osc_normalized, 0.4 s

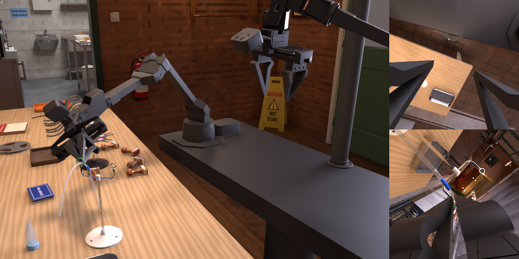R 618 -126 199, 24 95 -22, -78 32 53, 3. L 251 128 362, -4 -6 -100, 1 100 -6, 66. Camera 805 669 528, -51 -80 -31, -84 54 0

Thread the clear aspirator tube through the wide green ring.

[0.002, 0.000, 0.001, -0.008, -0.004, 0.002, 0.47, 0.000, 0.000, 0.000, 0.000, 0.000, 0.000, -1.00]
